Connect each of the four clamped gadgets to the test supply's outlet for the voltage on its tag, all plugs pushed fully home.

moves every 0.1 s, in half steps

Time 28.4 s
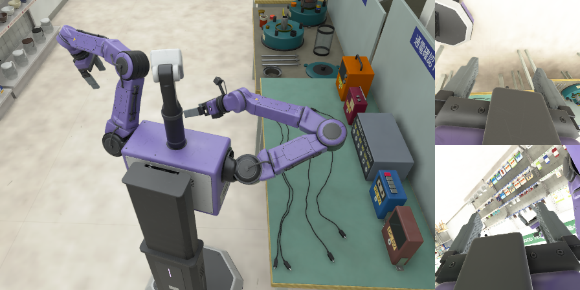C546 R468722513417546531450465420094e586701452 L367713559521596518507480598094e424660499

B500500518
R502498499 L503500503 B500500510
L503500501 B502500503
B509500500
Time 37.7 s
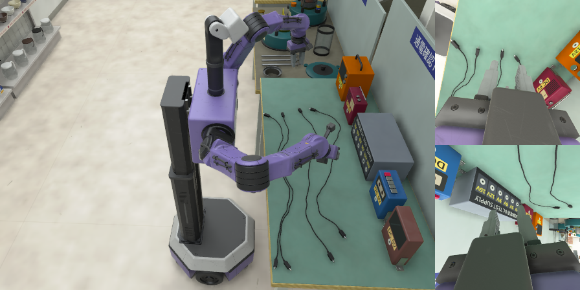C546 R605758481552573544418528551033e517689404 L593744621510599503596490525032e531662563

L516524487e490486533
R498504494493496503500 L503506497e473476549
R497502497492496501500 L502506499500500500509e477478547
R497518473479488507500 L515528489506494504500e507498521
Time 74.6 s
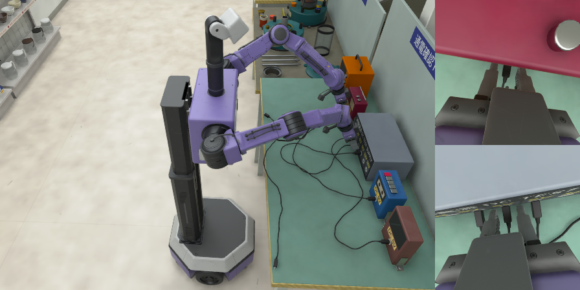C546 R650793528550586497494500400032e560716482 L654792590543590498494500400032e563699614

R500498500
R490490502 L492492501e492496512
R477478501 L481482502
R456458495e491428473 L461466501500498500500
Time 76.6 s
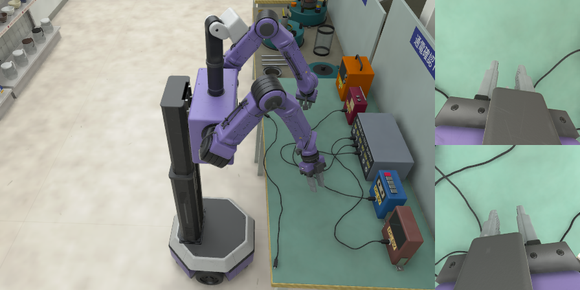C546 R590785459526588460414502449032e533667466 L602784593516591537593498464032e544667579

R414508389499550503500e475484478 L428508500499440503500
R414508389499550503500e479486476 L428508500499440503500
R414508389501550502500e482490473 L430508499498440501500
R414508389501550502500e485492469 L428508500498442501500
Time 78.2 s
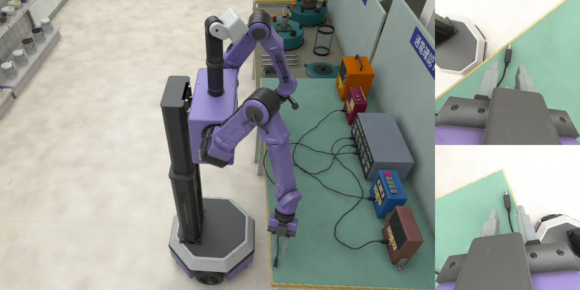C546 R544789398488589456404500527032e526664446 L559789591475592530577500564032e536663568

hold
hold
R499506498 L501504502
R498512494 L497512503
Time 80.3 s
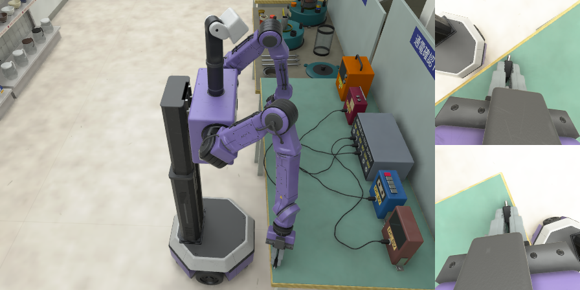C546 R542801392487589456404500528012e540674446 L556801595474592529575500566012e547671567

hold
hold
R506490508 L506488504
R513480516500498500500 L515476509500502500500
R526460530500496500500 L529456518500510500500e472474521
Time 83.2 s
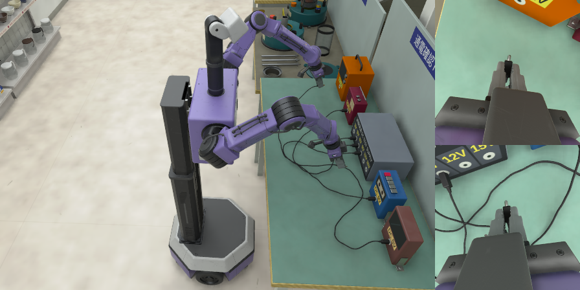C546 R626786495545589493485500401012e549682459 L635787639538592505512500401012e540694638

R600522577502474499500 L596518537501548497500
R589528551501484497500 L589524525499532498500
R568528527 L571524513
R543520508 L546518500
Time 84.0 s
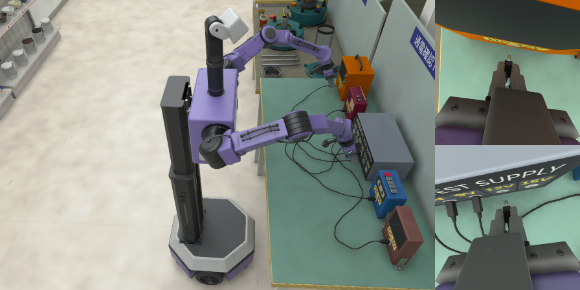C546 R643792504546589498494500400012e559700464 L651792644539592497493500400012e553711634

hold
hold
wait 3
L502498499
hold
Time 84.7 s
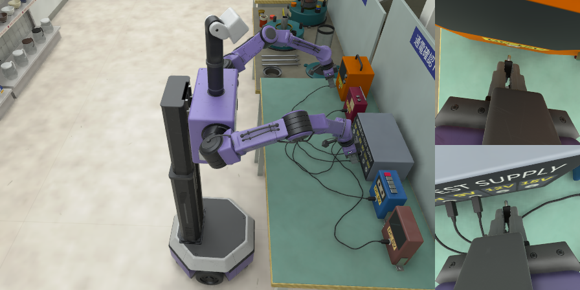C546 R643792504546589498494500400012e559700464 L652792643539592497493500400012e553711634

hold
hold
R504502500 L500500496
R507502501499502503500 L501500493
R512502502 L504500494
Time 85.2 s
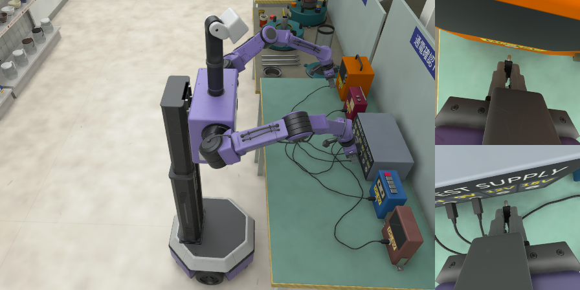C546 R643792505545589497494500400012e559700464 L652792643539592497493500400012e553711634

R513502501 L509500496
R515502500 L514500498
R517500499 L516500497
R519500498 L521498498
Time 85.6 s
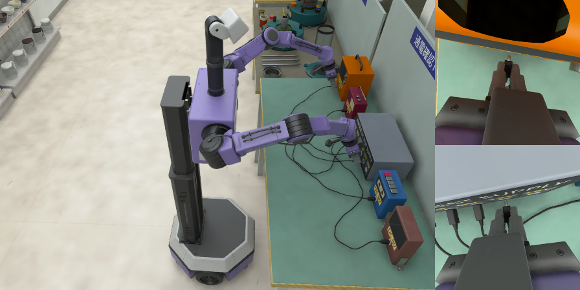C546 R646792505545589497493500400012e560703465 L654793642539592497493500400012e555712632

R521500498e507524495 L521500498502500499500
R523500497e507526497 L523498499
R525500494 L525500498
R528500495 L529498496
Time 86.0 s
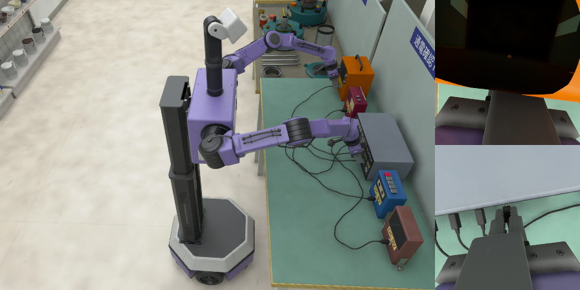C546 R648792505544590497494500400012e562707464 L657793642538593498493500400012e558715629

R531500496 L529498496
R525500494 L526498495
L524498494
hold
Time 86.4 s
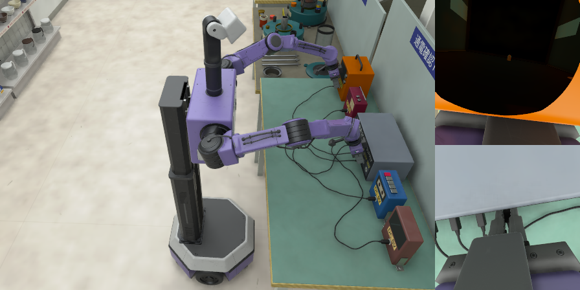C546 R649792505543590497494499400012e562709465 L658793642537593498493501400012e560717627

hold
R528502495 L526498495
R533502495 L528498495
L530498494
L528498495
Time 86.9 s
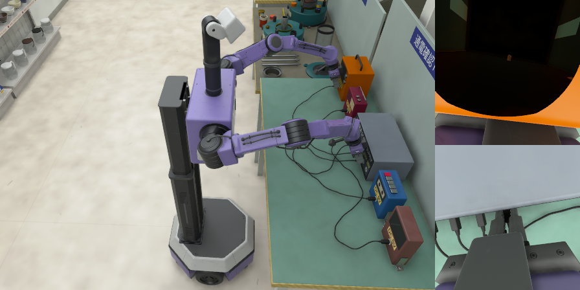C546 R649792505543590497494499400012e562710465 L658793642537593498493501400012e561718626

R524502494 L522498495
R514502496 L511498495
R505502496 L505498496
R498502496 L498498496
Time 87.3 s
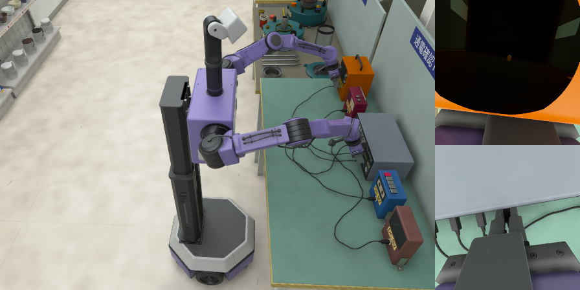C546 R649792505544590497494500400012e562708464 L658793642538593498493501400012e559715628

R498500496 L497498499
hold
hold
L498498496
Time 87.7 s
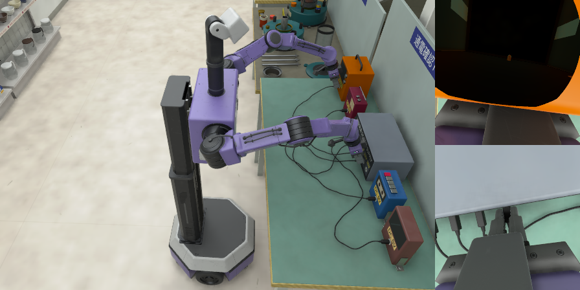C546 R649792505545589497494500400012e561706464 L658793642539592498493501400012e558714630

hold
R498500496
R498500496500500500520 L498498496500500500520
hold
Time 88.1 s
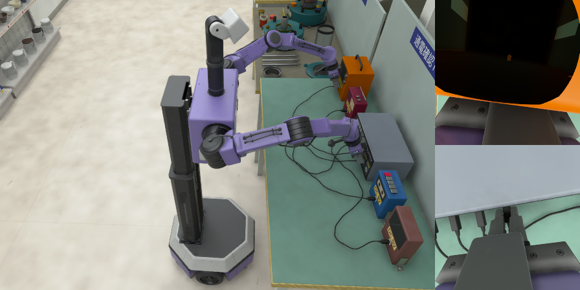C546 R649792505545589497494500400027e561706464 L658793642539592498494501400023e558714630

R501500497 L499498498
hold
R501498502 L501500502
R494490502 L496492502
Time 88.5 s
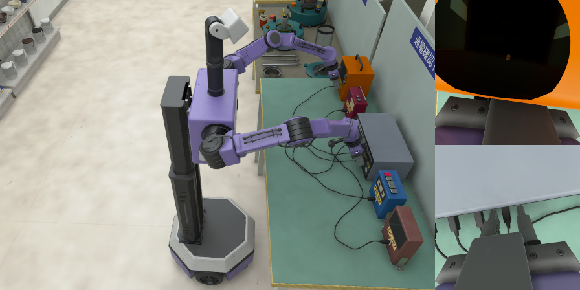C546 R649792504545589497494500400032e561706464 L657793642539592498494501400032e558714630

R487480501 L487480501
R474462500 L474462500
R462446503500500500518 L461444501500500500518
R445426504e467424479 L443426505e437448546
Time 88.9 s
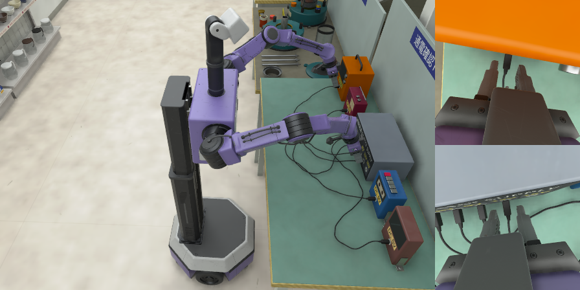C546 R645787505545589497494500400037e559700463 L654787642539592498494501400040e553709633

R431416506500500500540e457414475 L429416506498500501540e419448554
R418412507500500500540e448408474 L418412507498500501540e405454558
R414414506500500500517e442412477 L413416504498500501515e403464552
R420426506e446426480 L419428504e410478545
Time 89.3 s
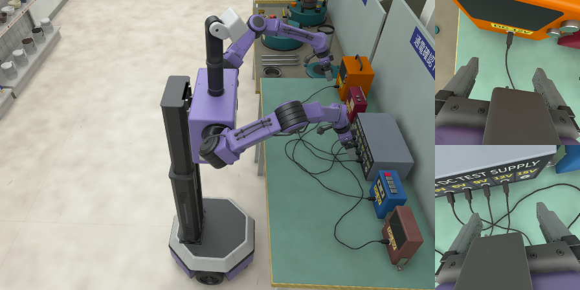C546 R632772506546589497494500400094e551684459 L641772643540592498494500400094e537700642

R432440505e452444484 L432442503e424492537
R451458503e465462489 L453460503
R468472503e477476492 L470474502
L484486503
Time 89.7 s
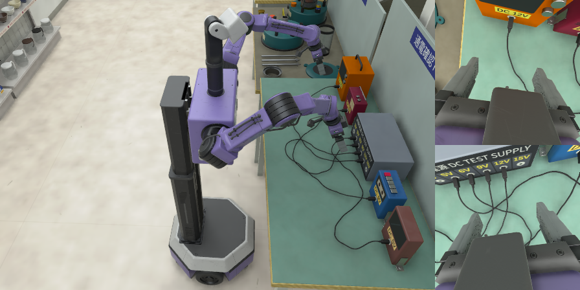C546 R622763506546589497494500400094e543675456 L631763644540592497494500400094e526699647

R494494501
hold
L500500500
hold
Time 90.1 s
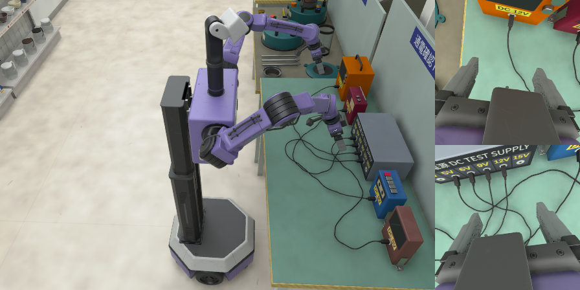C546 R621762506546589497494500400094e543675456 L630762644539592498494500400094e525699648

hold
hold
hold
hold
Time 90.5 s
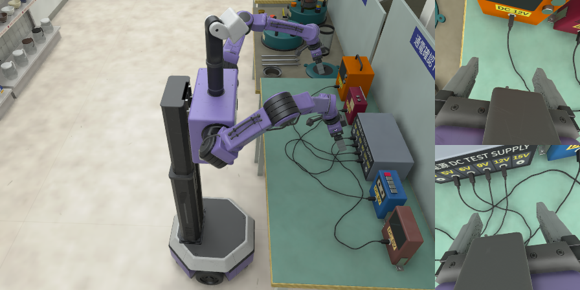C546 R621762506546589497494500400094e543675456 L630762644539592498494500400094e525699647

hold
hold
hold
hold
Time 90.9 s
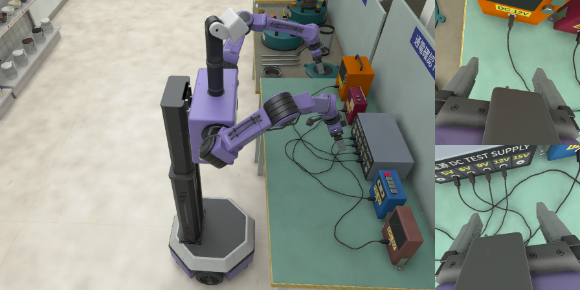C546 R621762506546589497494500400094e543675456 L630762644539592498494500400094e525699647

done
